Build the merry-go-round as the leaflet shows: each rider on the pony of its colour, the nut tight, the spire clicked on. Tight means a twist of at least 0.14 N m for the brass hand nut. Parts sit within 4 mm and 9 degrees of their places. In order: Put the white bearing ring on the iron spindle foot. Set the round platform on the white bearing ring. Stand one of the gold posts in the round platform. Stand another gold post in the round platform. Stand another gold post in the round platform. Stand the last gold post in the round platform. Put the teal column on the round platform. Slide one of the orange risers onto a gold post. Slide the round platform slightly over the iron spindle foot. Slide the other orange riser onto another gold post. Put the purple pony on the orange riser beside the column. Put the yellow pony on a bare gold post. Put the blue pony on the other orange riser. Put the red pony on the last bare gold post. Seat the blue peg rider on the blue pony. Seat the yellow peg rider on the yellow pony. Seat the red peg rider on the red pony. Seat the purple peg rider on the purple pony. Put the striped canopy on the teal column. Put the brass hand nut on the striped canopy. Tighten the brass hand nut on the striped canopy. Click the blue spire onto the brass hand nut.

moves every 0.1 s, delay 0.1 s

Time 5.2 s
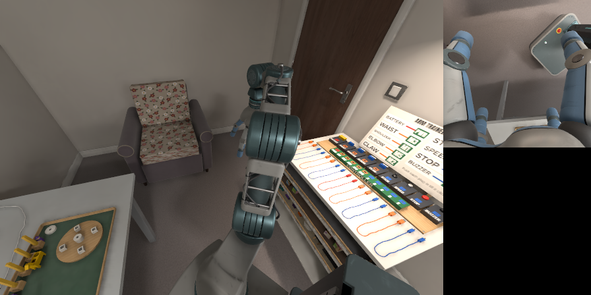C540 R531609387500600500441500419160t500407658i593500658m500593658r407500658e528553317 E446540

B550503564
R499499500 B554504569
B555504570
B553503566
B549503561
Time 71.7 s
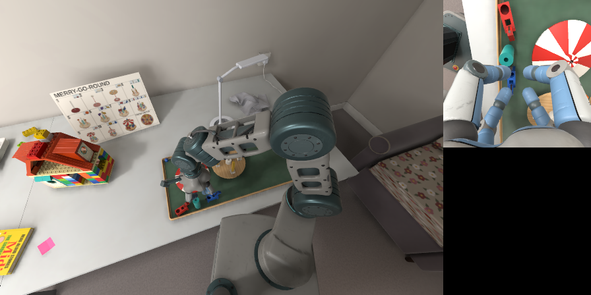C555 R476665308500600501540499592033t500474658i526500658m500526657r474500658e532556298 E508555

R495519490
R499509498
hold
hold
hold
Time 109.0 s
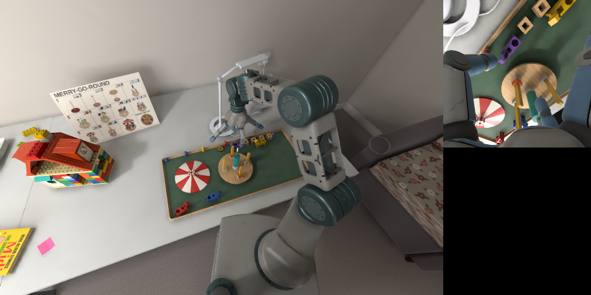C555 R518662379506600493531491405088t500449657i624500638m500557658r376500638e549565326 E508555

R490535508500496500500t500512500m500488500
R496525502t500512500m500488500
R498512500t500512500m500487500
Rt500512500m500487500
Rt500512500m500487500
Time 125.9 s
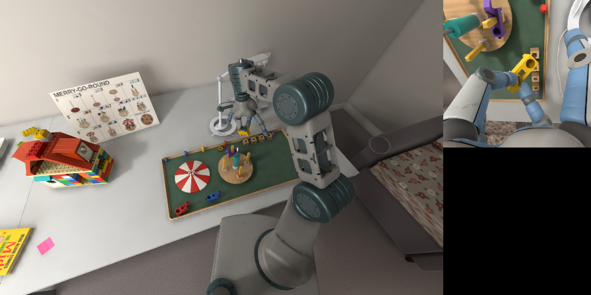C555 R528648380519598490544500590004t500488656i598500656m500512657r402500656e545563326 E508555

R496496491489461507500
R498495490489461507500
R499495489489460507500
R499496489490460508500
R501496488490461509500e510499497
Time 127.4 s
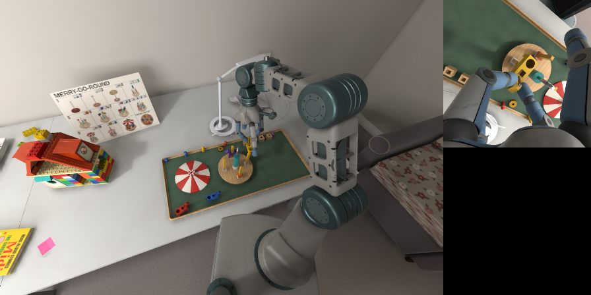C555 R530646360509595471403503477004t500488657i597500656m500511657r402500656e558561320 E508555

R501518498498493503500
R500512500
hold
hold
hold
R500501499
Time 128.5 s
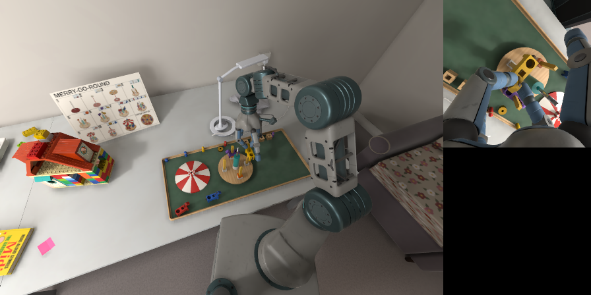C555 R530653359509595469404500472004t500488657i597500656m500511657r402500656e557563322 E508555

R500505500
hold
hold
hold
R500511500
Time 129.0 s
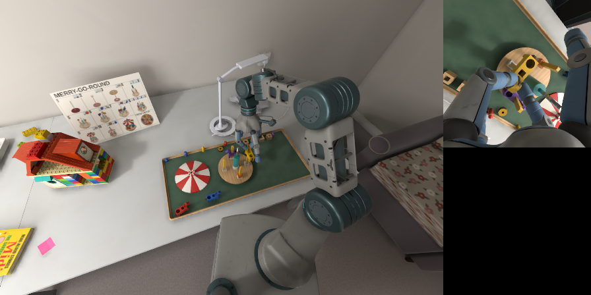C555 R530655359509595469404500472004t500488657i597500656m500511657r402500656e557564322 E508555

R500521500
R500527500
R500529500499500500500e497515508
R500527500
R500524500
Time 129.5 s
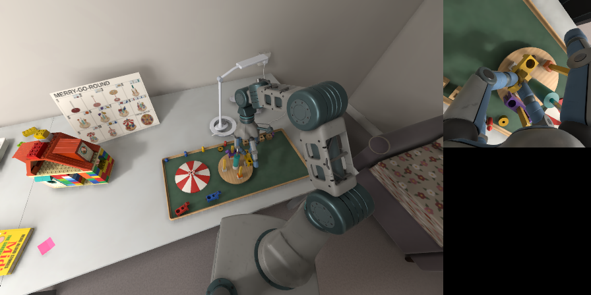C555 R530668359509594468404500472004t500488657i597500656m500511657r402500656e555570326 E508555

R499518500
R500511500
hold
R500501500
hold
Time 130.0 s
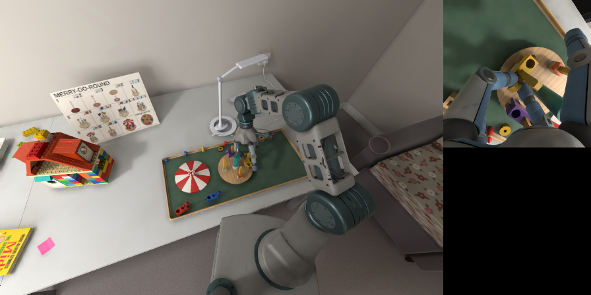C555 R530674359509594468404500472004t500488657i597500656m500511657r402500656e554572328 E508555

R500500500
Rt500514493m500478486
Rt500505498m500492496
Rt500499500m500501500
Rt500497500m500503500
Rt500495499m500505499
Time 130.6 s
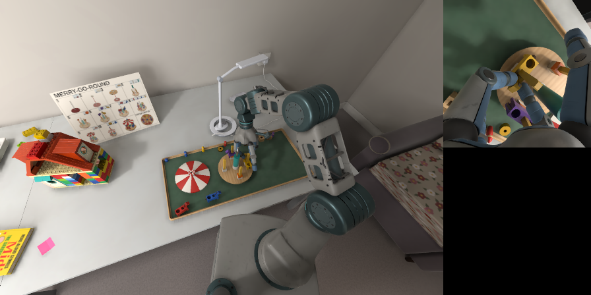C555 R530674359509594468404500472006t500487657i597500656m500513657r402500656e554572328 E508555

hold
Ri503500498m500503500r497500498
Rt500499501i514500493r486500492
R500498500t500499501i518500489m500501501r485500491
R500487500r485500491
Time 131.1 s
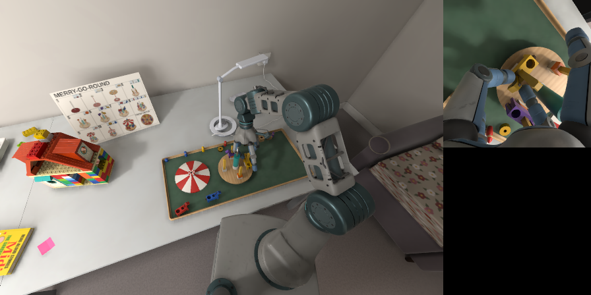C555 R530674359509594468404500472016t500482657i601500654m500517657r399500654e554572328 E508555

R500473500i512500491m500501500r487500490
R500462500i510500492r489500491
R500456499r492500493
R500449497500502500500i505500495
R500447493501505500500i503500497
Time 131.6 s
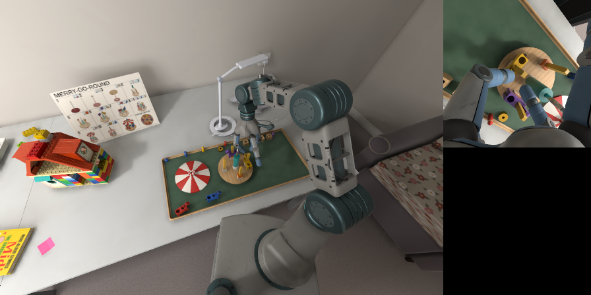C555 R530656359509595469404500472018t500482657i621500640m500519657r378500640e557563322 E508555

R499460479502513499500
R498479466504521498500i501500500r499500499
R497498460504525498500
R497512459504527498500
R494520462503528499500
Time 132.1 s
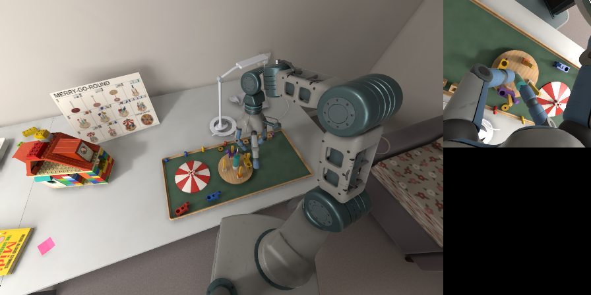C555 R529643344502597474400503505018t500482657i624500638m500519657r376500639e564552304 E508555

R490522463503528500500
R485522466503528500500
R480522470502528500500
R475522475501528501500
R470522479501528502500
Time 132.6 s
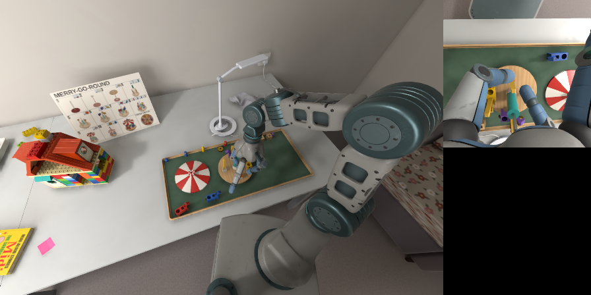C555 R521655326492598482417503555018t500482657i624500638m500519657r376500638e566550295 E508555

R466522482501527503500
R464522485500527503500
R465523486499526503500e479508506
R468525488499523503500
R478525491500516503500
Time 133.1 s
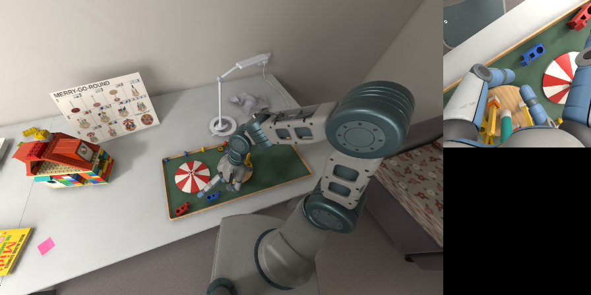C555 R502667318481598489454501589018t500482657i624500638m500519657r376500638e555552298 E508555

R488524496500508502500
R496515499
hold
hold
hold
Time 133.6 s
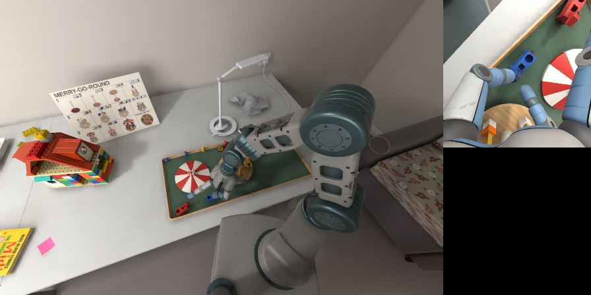C555 R498675316478597491464500593018t500482657i624500638m500519657r376500638e550555301 E508555

R500508500
R500515500500501501500
R500517500
R500515500
R500509500
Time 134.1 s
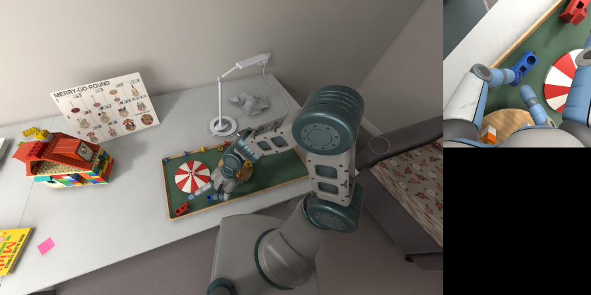C555 R497681316477597491464500593018t500482657i624500638m500519657r376500638e546558303 E508555

hold
R500500500
hold
Rt500505500m500496500
hold
Rt500505500m500496500
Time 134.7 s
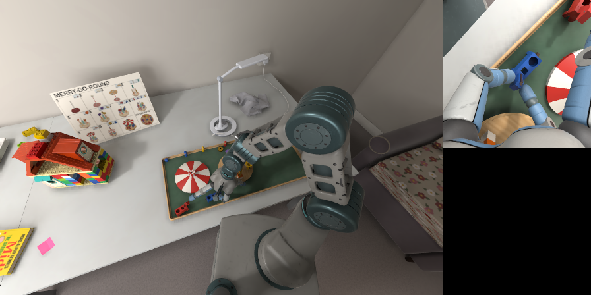C555 R497682316477597492464500593012t500485658i624500638m500516657r376500638e545558304 E508555

Rt500505500m500496500
Rt500505500m500495500
Rt500501499m500499499
Rt500507495i499500501m500488493r501500501
Rt500514490i495500504m500477485r505500504
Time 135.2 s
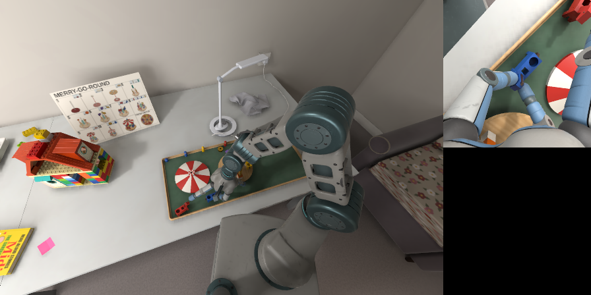C555 R497682316477597492464500593007t500488657i624500639m500514657r376500638e545558304 E508555

R500497500t500519488i493500506m500471481r507500506
R501485501i493500506r507500506
R505471503t500517490i493500505m500473482r507500505
R515459511500501500500i493500505r507500505
R526453520500502500500i493500505r507500505
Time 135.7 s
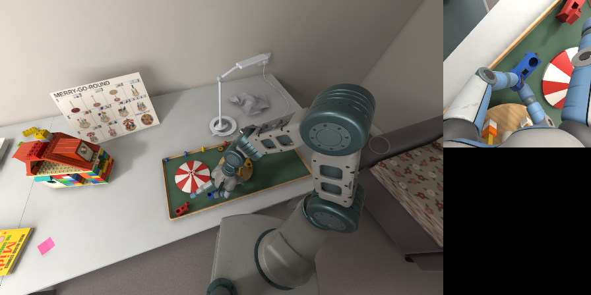C555 R499674317477597492464499593004t500489656i615500646m500513657r385500646e550555301 E508555

R533451525500503500500i493500505r507500505
R535451526500503500500i493500505r507500505
R535451526500503499500i493500504r507500504
R535452526499503499500
R533456525i498500501r502500501
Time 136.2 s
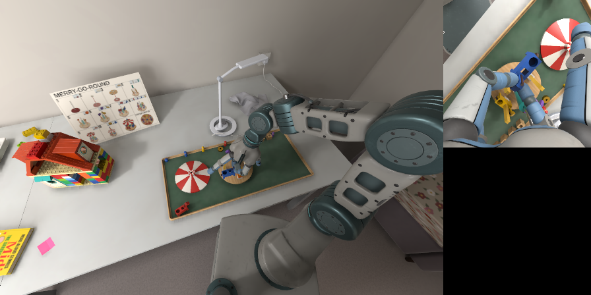C555 R517647330476597494470499595004t500489656i605500653m500513657r395500653e572548289 E508555

R530463523500502500500i497500501r503500502
R520486515i497500502r504500502
R509508506
R502512502t500516490i496500502m500473481r501500500
Ri499500500r501500500
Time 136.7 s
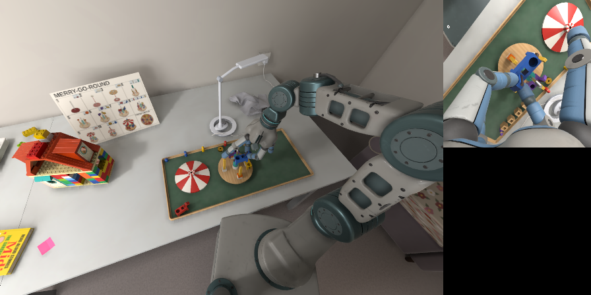C555 R527638338476597494472499596004t500489656i600500655m500513656r400500655e577548286 E508555

R500500500i501500499r502500501
Ri499500500m500473482r503500501
hold
hold
R501513500
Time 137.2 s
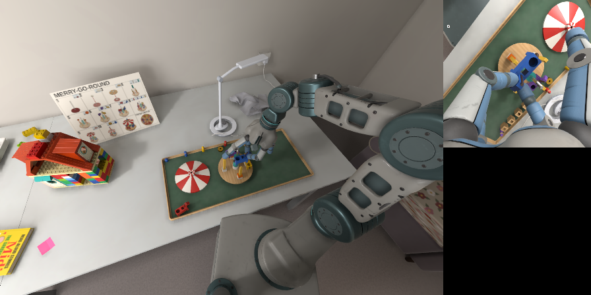C555 R527638338476597494472499596004t500489656i598500655m500513656r403500656e576548286 E508555

R501527500500501502500
R501531499
R501526499
R500515499
R500505500
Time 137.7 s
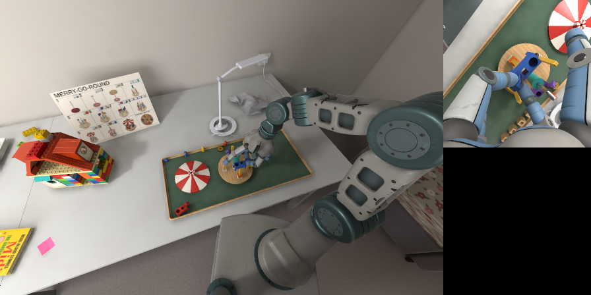C555 R527651338474596494473499596004t500489656i598500655m500513656r403500656e574549291 E508555

hold
hold
R500501500501500501500
R500503499
R501505499
R501506500
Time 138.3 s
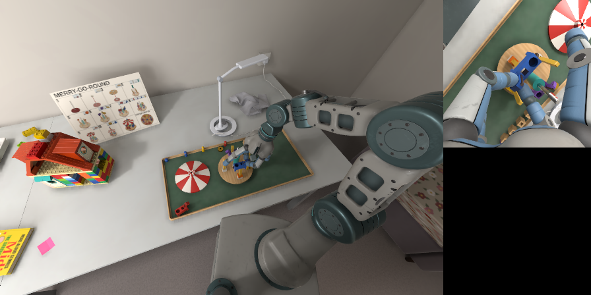C555 R527652338473596495473497596004t500489656i598500655m500513656r403500656e574549291 E508555

R500505501
R500505500
R500504500
hold
hold
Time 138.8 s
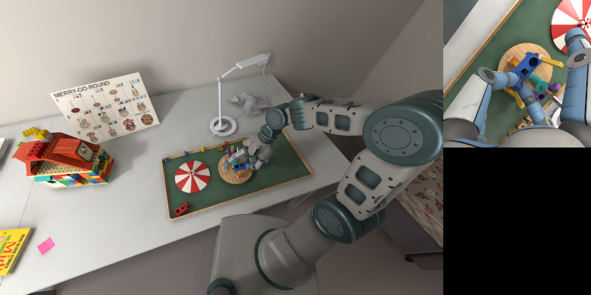C555 R528655338473596495473497596004t500489656i598500655m500513656r403500656e574549292 E508555

hold
R500512499
R500525499500500501500
R500531499e494508516
R500529499e494510515
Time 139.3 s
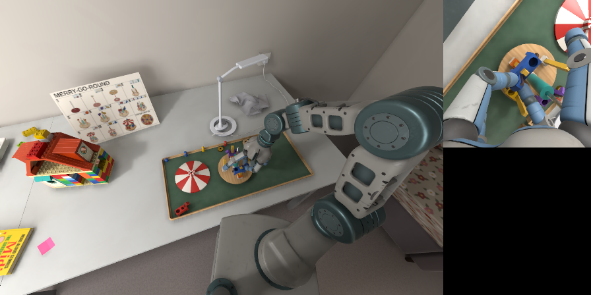C555 R528662338473596495473497596004t500489656i598500655m500513656r403500656e573550295 E508555

R501522498501500500500
R500514500
R500506500t500516491i499500500m500472481
hold
hold
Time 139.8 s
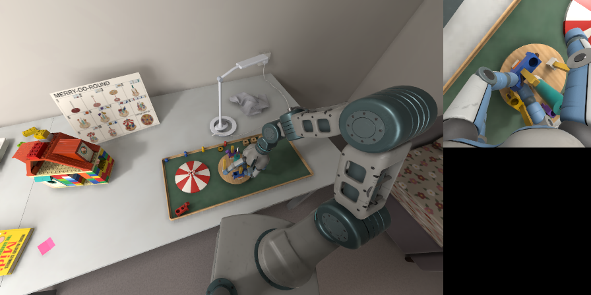C555 R528671338473596495473497596004t500489656i598500656m500513656r403500656e570554301 E508555

R500500500
Rt500512493m500479487
Rt500504498m500492496
Rt500499500m500501500
Rt500497500m500503500
Rt500497500m500503500
hold
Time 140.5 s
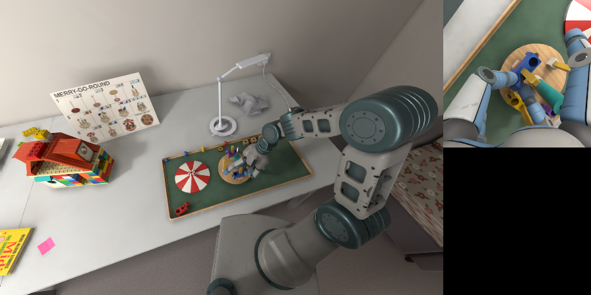C555 R528671338473596495473497596010t500487657i597500656m500515657r403500656e570554301 E508555

Rt500497500i502500499m500502500r498500499
Rt500497500i514500493r487500493
R500498500i518500490r482500490
R500486500t500498501i515500491m500501501
R500471500i514500490r486500490
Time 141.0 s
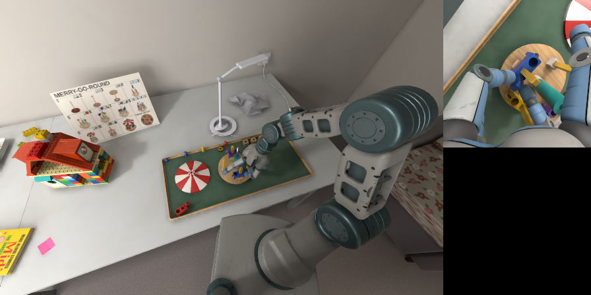C555 R528670337473596495473497596016t500483657i610500649m500517657r390500649e571553299 E508555

R498456499i511500491m500501501r489500491
R494448497499499500500
R480454489499496500500i505500496r495500495
R464468481499494500500
R452490476499493500500
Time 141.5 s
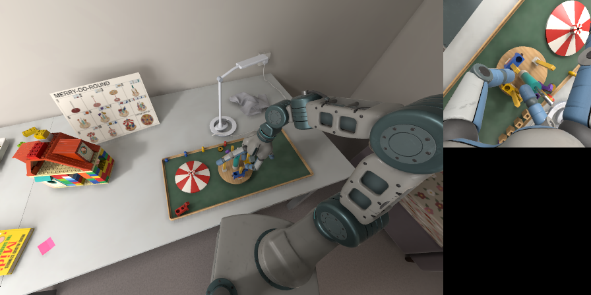C555 R524648335472596495471496596018t500482658i623500639m500518658r377500639e575549288 E508555

R448509474498492500500
R448518473498492500500
R448520473499492501500
R449520472499492501500r500500501
R449519473499492501500
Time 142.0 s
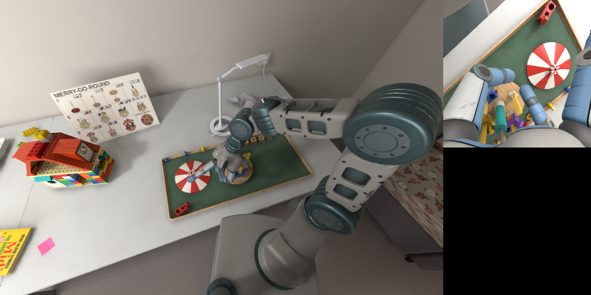C555 R494653320474596489456499590018t500482658i624500638m500518658r376500638e558550297 E508555

R448519473499492501500r499500500
R449521473499492501500e456514510
R454528476499493502500
R462534480499494502500
R476534488
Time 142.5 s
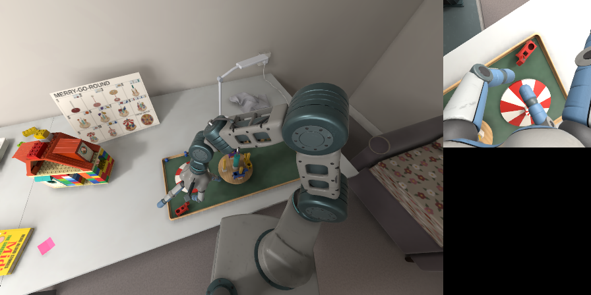C555 R468665306476595483444500583018t500482658i624500638m500518658r376500638e533558303 E508555

R489529495500499501500
R498516499
hold
hold
hold
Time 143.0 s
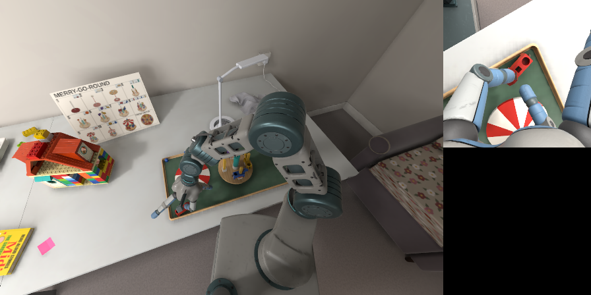C555 R463675303475595482442500581018t500482658i624500638m500518658r375500638e527561304 E508555

R501508500500500501500
R501515500
R501517500
R500515501
R501509500
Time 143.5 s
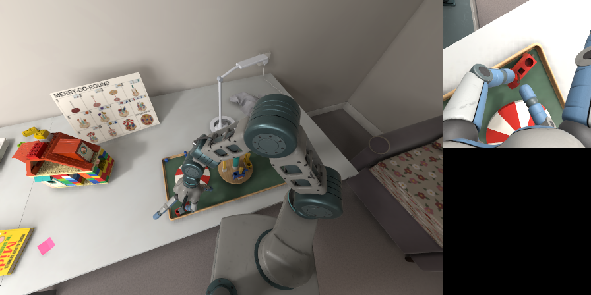C555 R463680303474595482442500581018t500482658i624500638m500518658r375500638e525563305 E508555

R500502500
hold
hold
Rt500505500m500494500
hold
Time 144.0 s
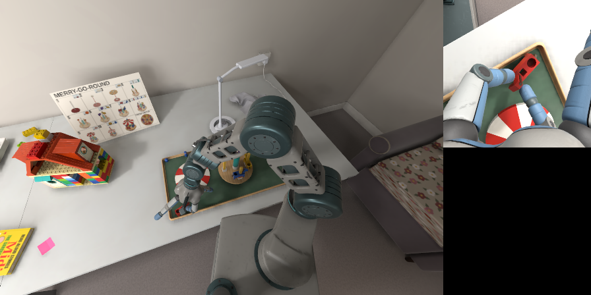C555 R463682303474595482442500581018t500482658i624500638m500518658r375500638e524565305 E508555

Rt500505500
Rt500505500m500494500
Rt500504498m500494497r501500501
Rt500510494i498500502m500483490r503500503
Rt500517489i494500505m500473481r507500506
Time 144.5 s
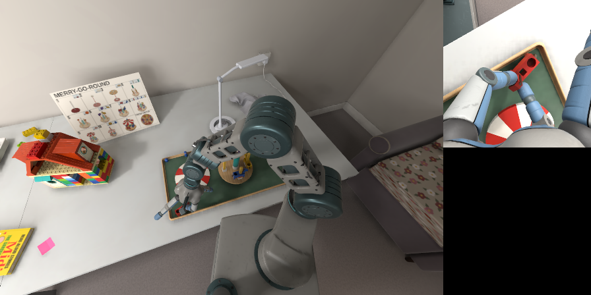C555 R463682303474595482442500581006t500487657i623500639m500513658r376500638e524565305 E508555

Rt500519488i493500506m500471479r507500506
R500498500i493500506m500471480r507500506
R502487501500502500500i493500505r507500505
R505476504500505499500i493500505r507500505
R512472510500514497500i493500505r507500505
